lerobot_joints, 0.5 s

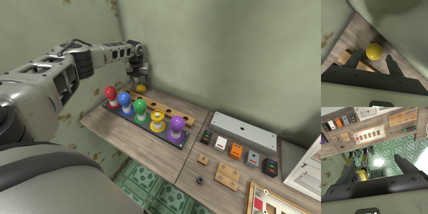R joints 13 124 20 122 -44 97 -143, 265 -305 1211, 0 0 -100, 0 -100 0, 110. L joints 77 47 -90 42 -92 70 -154, 565 483 878, 12 7 -99, 50 -87 0, 70. Torso joints 443. Base. Head 33 46. Camera 107 44 1318, 58 38 -72, 55 -84 0
{"right_j1.pos": 12.9, "right_j2.pos": 124.0, "right_j3.pos": 19.9, "right_j4.pos": 121.6, "right_j5.pos": -43.6, "right_j6.pos": 97.3, "right_j7.pos": -143.0, "right_grip.pos": 100, "left_j1.pos": 77.2, "left_j2.pos": 46.9, "left_j3.pos": -90.4, "left_j4.pos": 42.1, "left_j5.pos": -92.0, "left_j6.pos": 69.9, "left_j7.pos": -154.1, "left_grip.pos": 63, "t1.pos": 443.1, "forward.pos": 0.0, "left.pos": 0.0, "turn_left.pos": 0.0, "pan.pos": 33.1, "tilt.pos": 45.7}

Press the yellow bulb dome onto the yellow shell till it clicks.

{"right_j1.pos": 13.0, "right_j2.pos": 124.0, "right_j3.pos": 19.9, "right_j4.pos": 121.6, "right_j5.pos": -43.6, "right_j6.pos": 97.3, "right_j7.pos": -143.0, "right_grip.pos": 100, "left_j1.pos": 73.1, "left_j2.pos": 43.5, "left_j3.pos": -89.8, "left_j4.pos": 35.9, "left_j5.pos": -90.9, "left_j6.pos": 66.0, "left_j7.pos": -157.0, "left_grip.pos": 63, "t1.pos": 443.1, "forward.pos": 0.0, "left.pos": 0.0, "turn_left.pos": 0.0, "pan.pos": 33.0, "tilt.pos": 45.7}
